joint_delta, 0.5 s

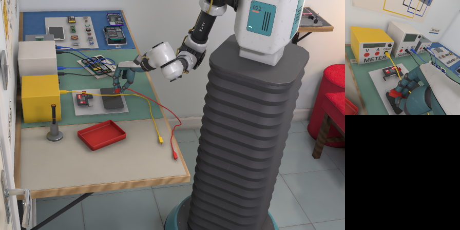R joints -16 18 127 -33 -107 101, 275 -422 110, 25 -20 -95, -21 -97 15, 5, tips 15 36 124, 24 56 125, 6 55 124, -10 42 56, -22 42 51. Torso joints 436. Base. Camera 1572 369 1020, -76 -34 -56, -45 89 8

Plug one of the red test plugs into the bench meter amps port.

R499502499502500502495t502522491i498488495m499491496r500500500l501499501 B499497488
